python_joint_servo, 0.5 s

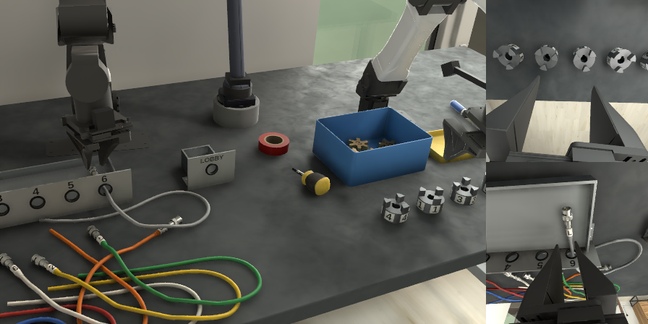R joints -3 -19 132 59 87 -20, 238 -314 68, 15 5 -99, -30 96 0, 22. L joints 1 29 71 84 90 0, 397 295 113, -7 -1 -100, 2 100 -1, 75. Camera 1107 -322 591, -82 25 -52, 27 96 5
right.servo_j([-0.050, -0.338, 2.300, 1.027, 1.515, -0.347])
right.gripper.move(0.022)
left.servo_j([0.013, 0.498, 1.246, 1.465, 1.562, -0.005])
left.gripper.move(0.075)

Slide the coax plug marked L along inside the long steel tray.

right.servo_j([-0.041, -0.283, 2.404, 0.891, 1.527, -0.260])
